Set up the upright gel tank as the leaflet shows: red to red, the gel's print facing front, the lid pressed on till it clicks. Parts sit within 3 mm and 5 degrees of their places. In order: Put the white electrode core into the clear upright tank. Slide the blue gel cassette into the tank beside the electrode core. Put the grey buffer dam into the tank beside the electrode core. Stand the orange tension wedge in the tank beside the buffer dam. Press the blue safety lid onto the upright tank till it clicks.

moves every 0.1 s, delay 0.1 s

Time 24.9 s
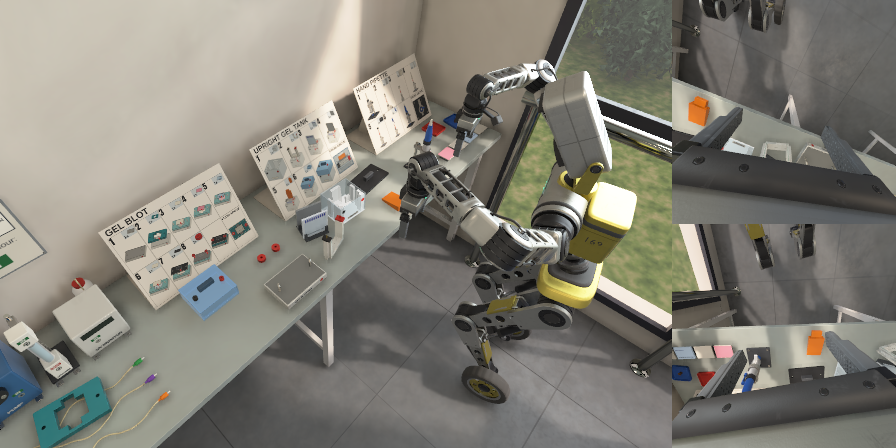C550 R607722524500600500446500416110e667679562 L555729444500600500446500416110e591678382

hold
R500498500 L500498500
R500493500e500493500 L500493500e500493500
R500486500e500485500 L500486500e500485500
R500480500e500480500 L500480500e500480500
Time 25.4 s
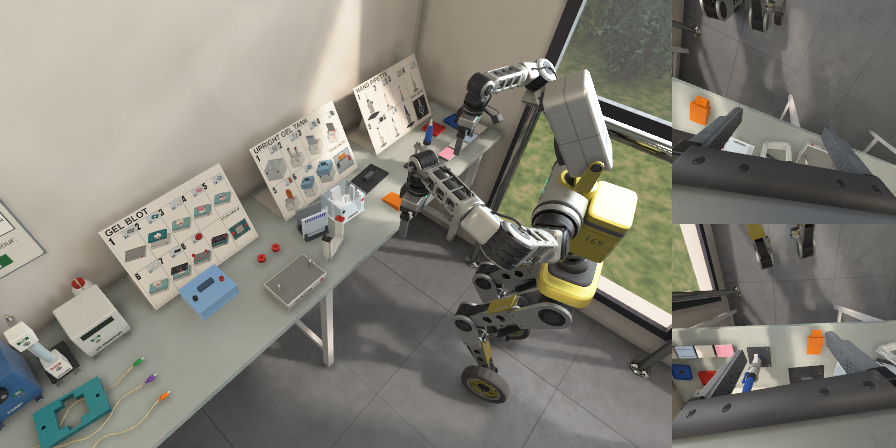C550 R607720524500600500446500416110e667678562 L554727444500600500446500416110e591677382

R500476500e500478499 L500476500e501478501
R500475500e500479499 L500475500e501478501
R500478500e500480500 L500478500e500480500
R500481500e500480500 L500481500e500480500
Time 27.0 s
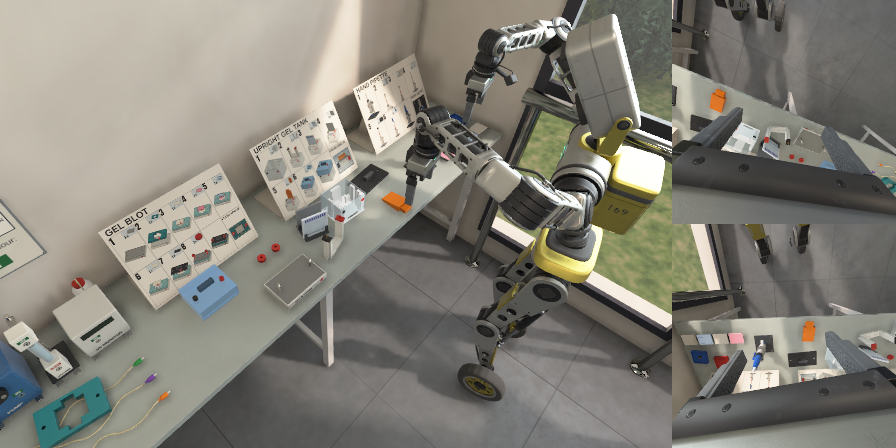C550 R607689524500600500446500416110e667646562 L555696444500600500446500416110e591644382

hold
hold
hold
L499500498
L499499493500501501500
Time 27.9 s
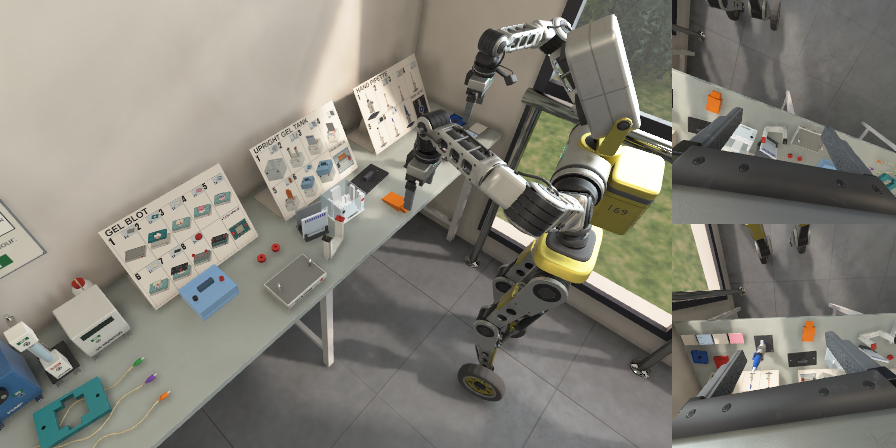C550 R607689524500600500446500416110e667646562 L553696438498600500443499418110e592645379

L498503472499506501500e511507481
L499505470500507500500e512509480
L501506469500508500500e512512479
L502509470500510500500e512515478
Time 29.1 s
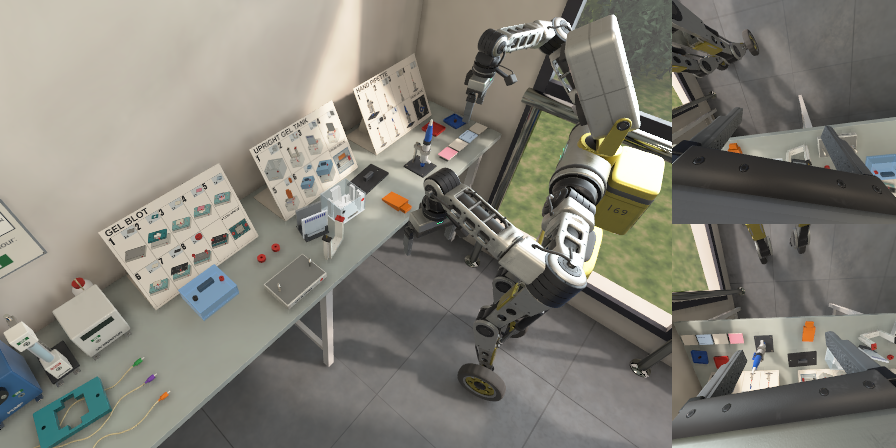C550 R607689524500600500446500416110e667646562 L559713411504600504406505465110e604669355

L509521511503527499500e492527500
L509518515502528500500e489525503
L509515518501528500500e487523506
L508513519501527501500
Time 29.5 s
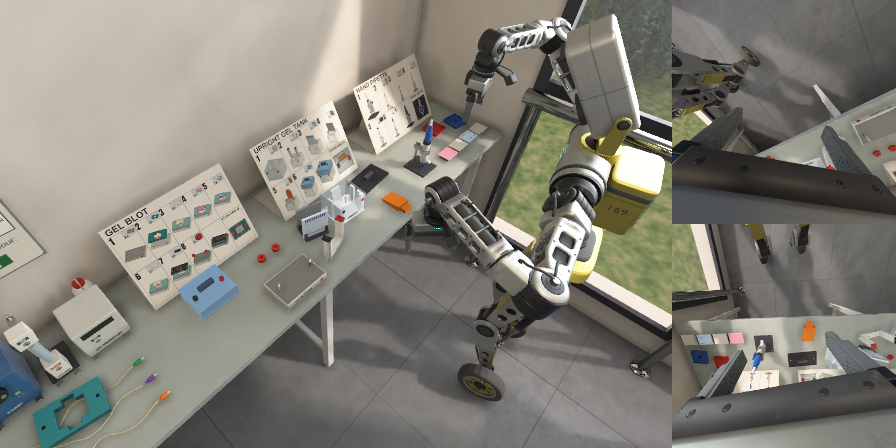C550 R607689524500600500446500416110e667646562 L563722416506600506400506507110e600680354

L507511519501526502500e486518510
Re501499500 L506508519500526503500e486513511
L506505518500524503500e486508511
L505503518499524503500e485506511
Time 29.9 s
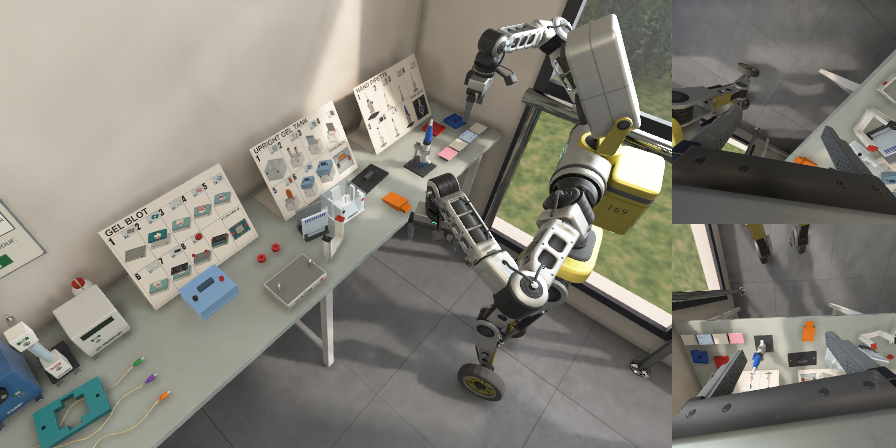C550 R607689524500600500446500416110e667646562 L566726424506600504410503543110e595688358

L505503516499521503500e487505512
L504502513499517503500e490503509
L503501510499514502500e492501507
L502500507499511502500
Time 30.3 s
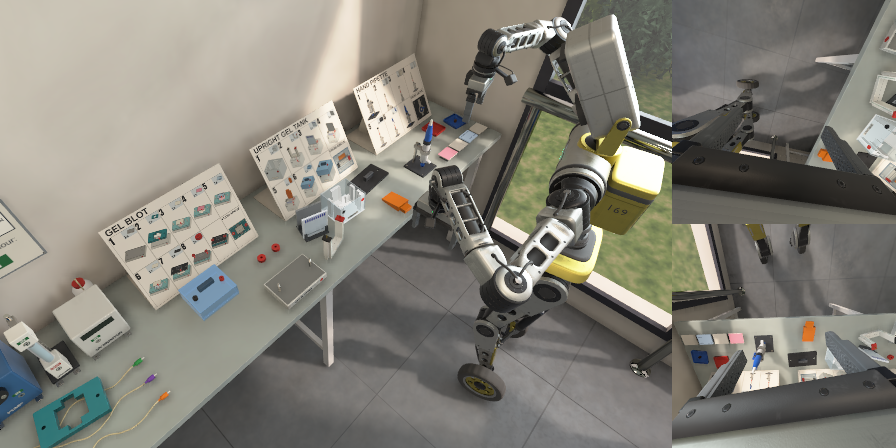C550 R607689524500600500446500416110e667646562 L568727431502600501427501569110e589690363

L501500505499508502500
L501500503499504501500
hold
hold
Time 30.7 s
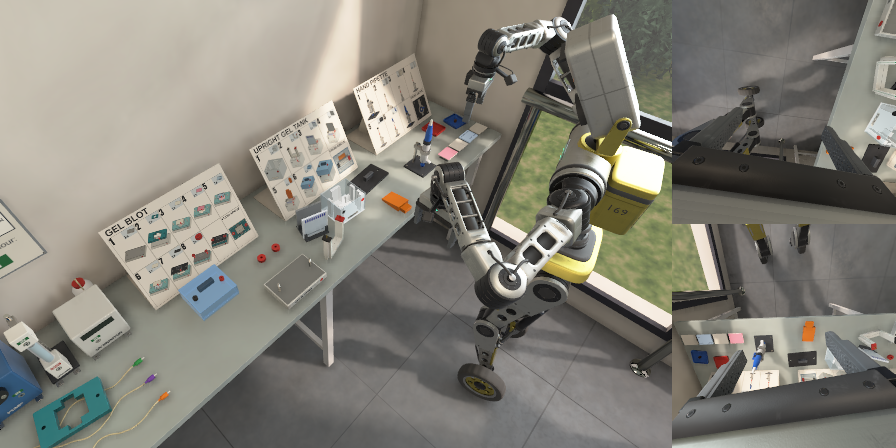C550 R607689524500600500446500416110e667646562 L568727433500600500435500576110e587691365

hold
B501500498
B506500489
B513500477
L499500502 B520499464
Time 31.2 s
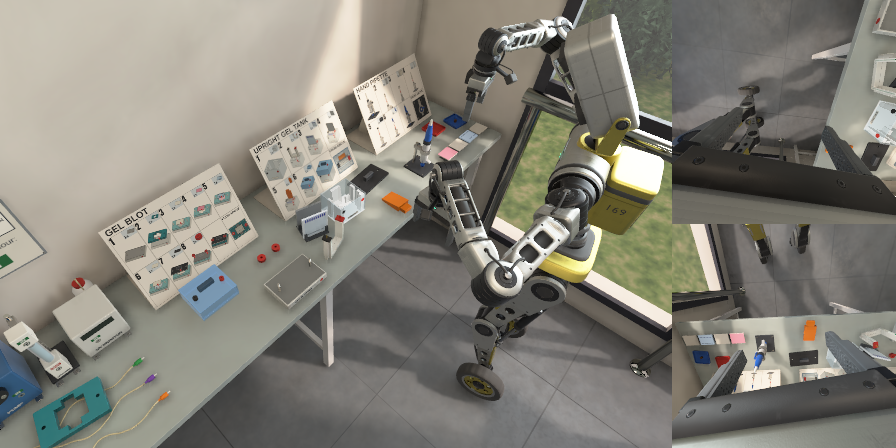C550 R608688527500600500444500417110e668646563 L567727436500600500436500577110e585691367

R499501502 B526499453
R501500502 L499500502 B531499443
L499500501500501500500 B535498436
B538497430
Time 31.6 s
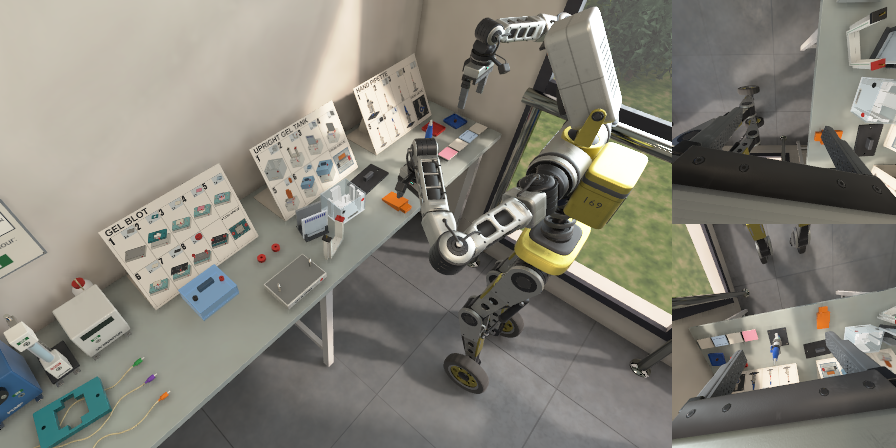C550 R609688545500600500432500426110e674646570 L555727461500600500449500586110e565691388

B540497426
L501500501 B540497425
B540497426
B538497429
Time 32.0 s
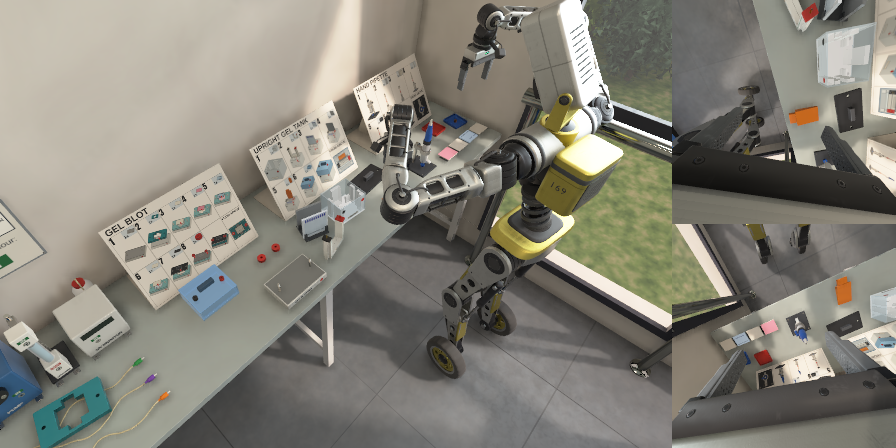C550 R617689570500600500418500443110e686646580 L546727501500600500470500595110e539691426

B535498434
B531499442
B526499452
B521499463
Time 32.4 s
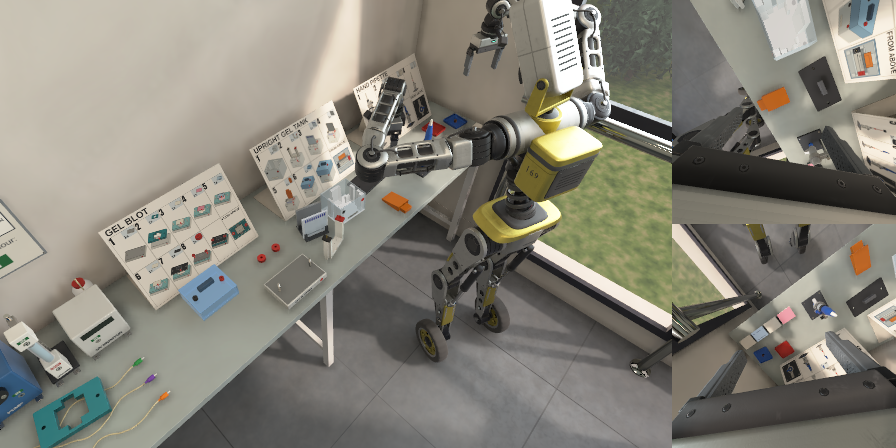C550 R629689589500600500408500460110e699646586 L545727535500600500489500599110e523691466

R500500499 B514499474
L500500498 B507500487
R499500498 L499500497
R499499498
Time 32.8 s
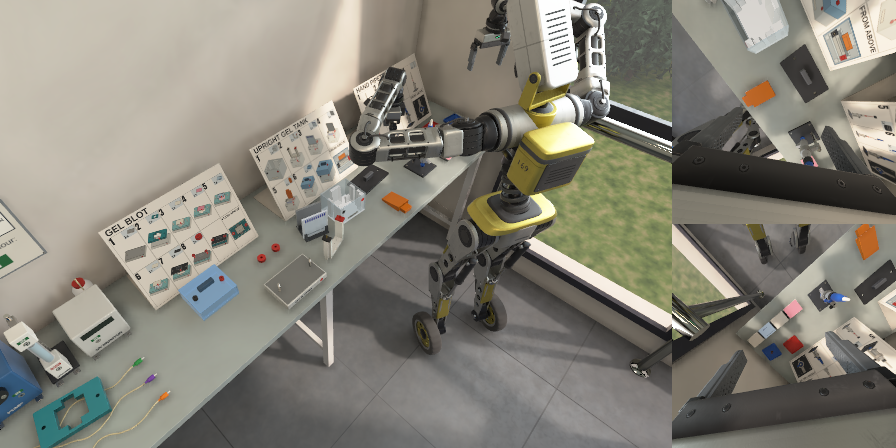C550 R633689596500600500406500467110e704646588 L546727547500600500495500600110e520691483

hold
L501500501500499500500
hold
hold
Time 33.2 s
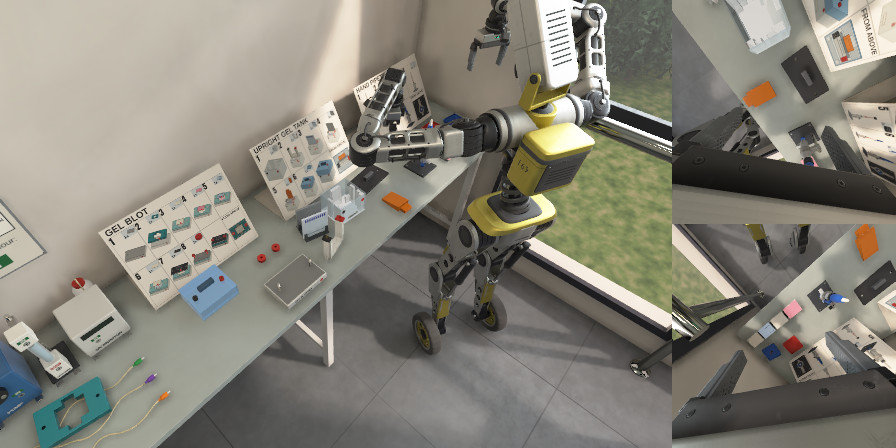C550 R633689595500600500406500466110e704646588 L546727546500600500494500600110e520691482

L499500499500500500460
L497501495500498500460
L493503489500496500462
L486505478500492500500
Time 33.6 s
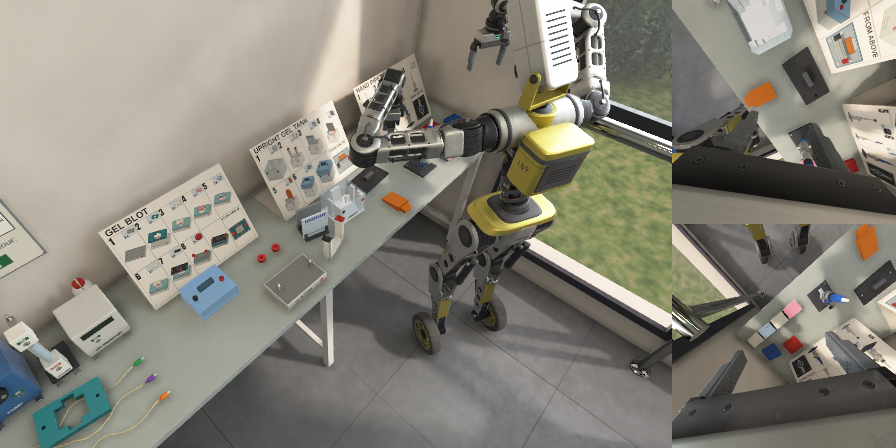C550 R633689595500600500406500466110e704646588 L545728545500600500492500600070e520690480

L479507467500488500500
L473509456500485500500
L469511450500483500500
L467511447500481500500e535471442
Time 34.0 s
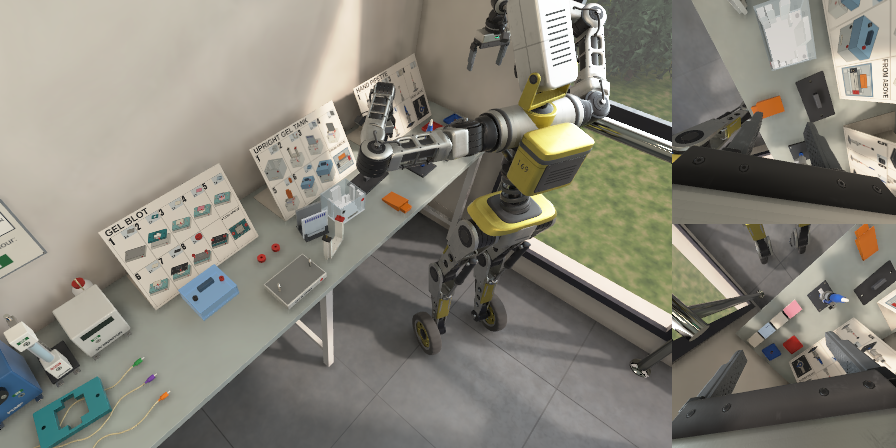C550 R633689595500600500406500466110e704646588 L535731529500600500473500596058e525682461

L465511447500481500500
L465512447500481500500
L466512446500481500500
L466511446500481500500
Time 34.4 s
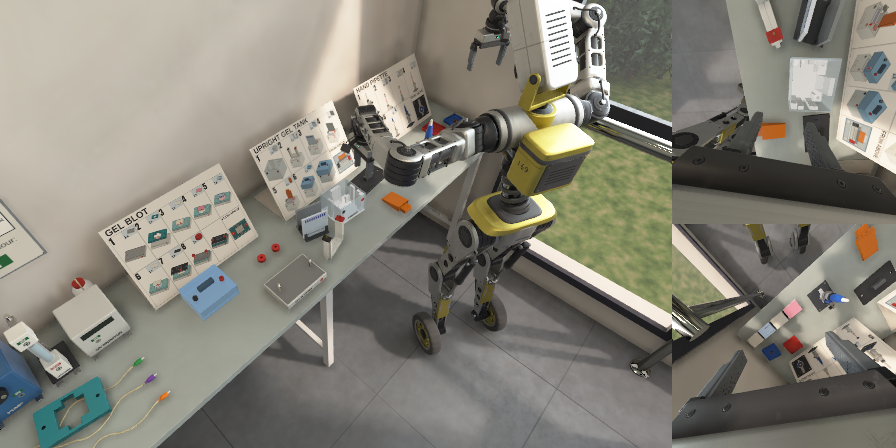C550 R633689595500600500406500466110e704646588 L520737506501600500447500585058e540671439

L466511447499481501500e523495482
L466512447499481501500e517499487
L466512448500481500500e513501490
L468512450500482500500e507503494
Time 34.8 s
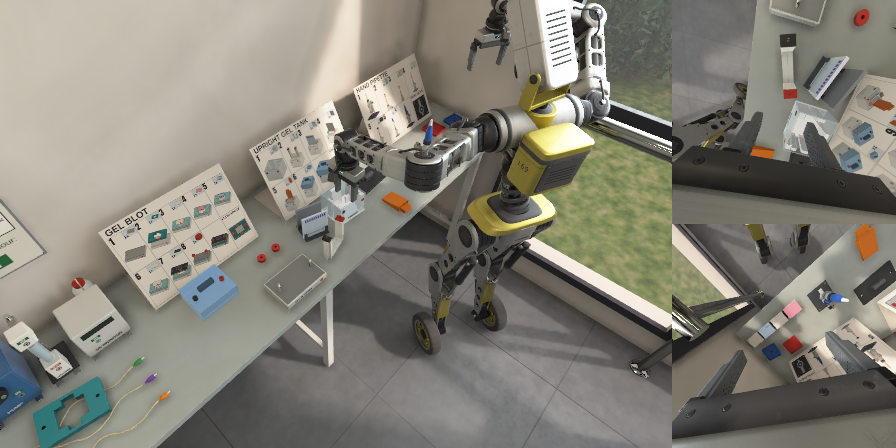C550 R633688595500600500406500466110e704646588 L505742482500600500425500566058e551668431

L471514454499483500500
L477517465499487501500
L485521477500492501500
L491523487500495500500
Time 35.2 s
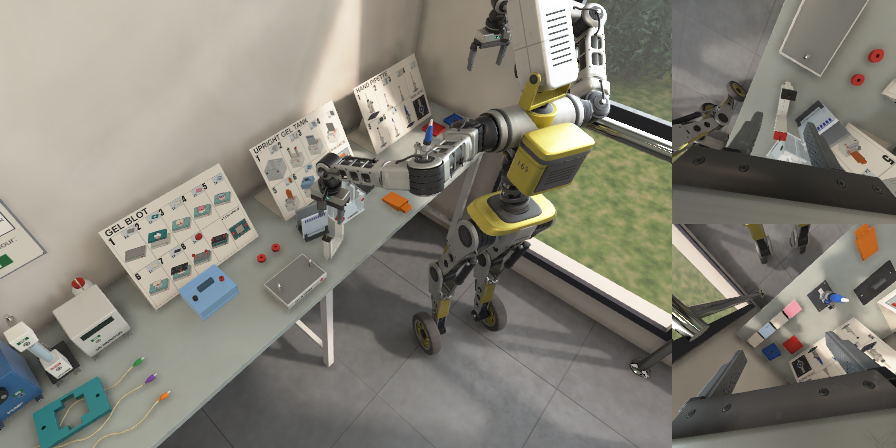C550 R633689595500600500406500466110e704646588 L494749464500600500412500547058e553669429

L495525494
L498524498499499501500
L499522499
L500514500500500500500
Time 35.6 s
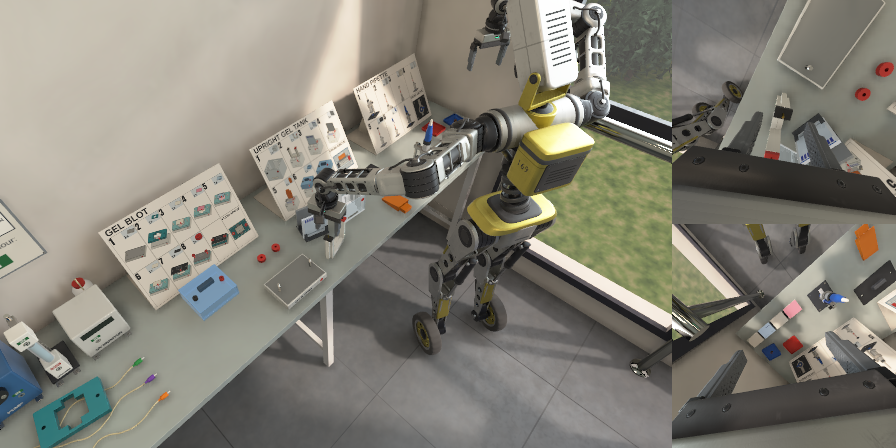C550 R633689595500600500406500466110e704646588 L492759461500600500410500544058e550673430

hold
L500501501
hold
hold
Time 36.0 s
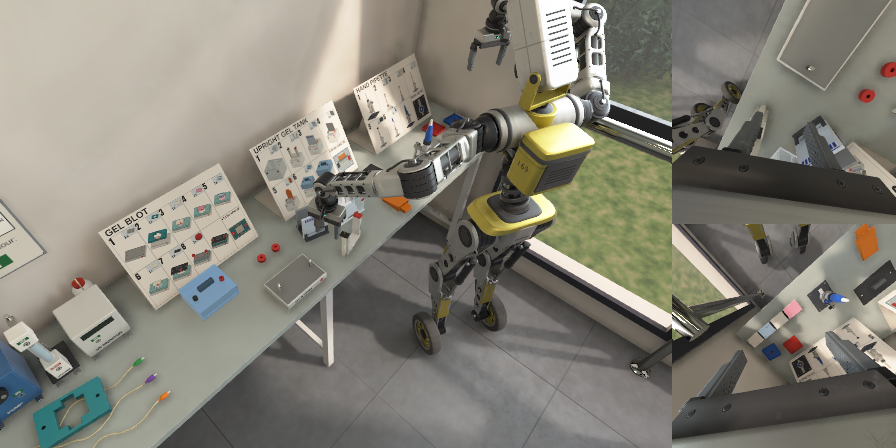C550 R633689595500600500406500466110e704646588 L492762461500600500410500544058e549674431

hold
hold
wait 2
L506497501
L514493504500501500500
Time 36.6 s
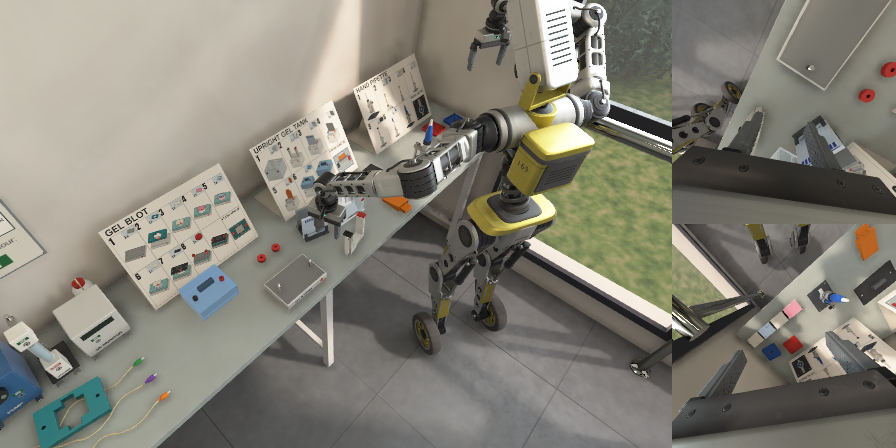C550 R633689595500600500406500466110e704646588 L492762462500600500410500544058e549674431

L525487507500502500500
L533483510500503500500
L534489510500504500500
L528500508500503500500e514496493
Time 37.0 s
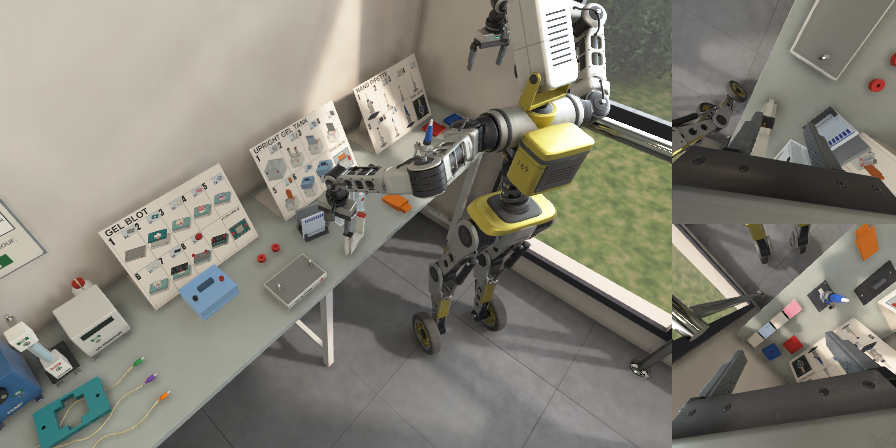C550 R633689595500600500406500466110e704646588 L502757464500600500411500546058e555669428

L516511505
L506518502
L501514501
L499506500
